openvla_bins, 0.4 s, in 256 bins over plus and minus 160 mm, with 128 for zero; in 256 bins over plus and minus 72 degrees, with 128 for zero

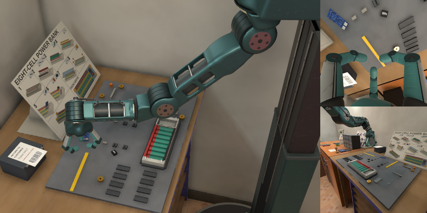R -270 138 1539, 1 73 68, 27 66 -70, 33, tips 0 -26 137, 21 12 137, -21 12 137. Base. Camera 1267, 0 -73 -68

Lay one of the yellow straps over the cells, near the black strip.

128 127 129 128 128 128 52 128 132 126 128 128 128 129 128 128 152 129 133
